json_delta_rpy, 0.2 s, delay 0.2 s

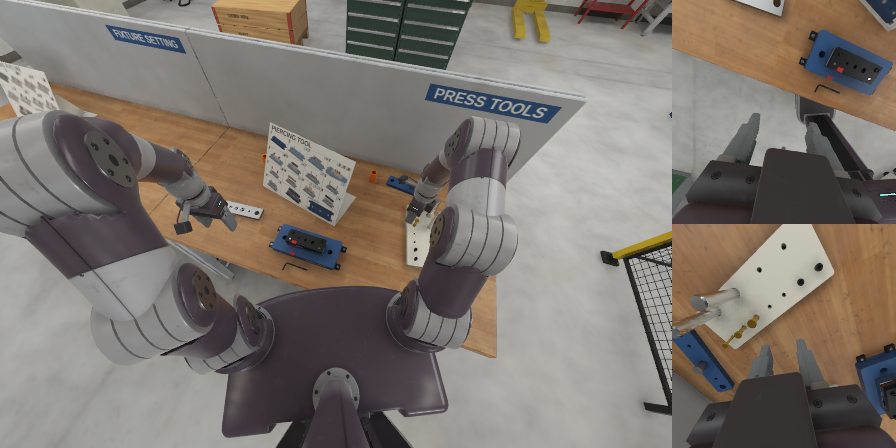R 432 -331 152, 0 1 -100, -76 65 1, 36. L 359 295 315, 1 0 -100, -25 -97 -1, 66. Base. Camera 9 -6 866, 50 -4 -86, -9 -100 0

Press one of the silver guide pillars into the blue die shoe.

{"right": {"position": {"x": 4.3, "y": -39.1, "z": 4.5}, "rotation": {"roll": 0.1, "pitch": 0.1, "yaw": 0.2}}, "left": {"position": {"x": 0.0, "y": -0.5, "z": 0.1}}}
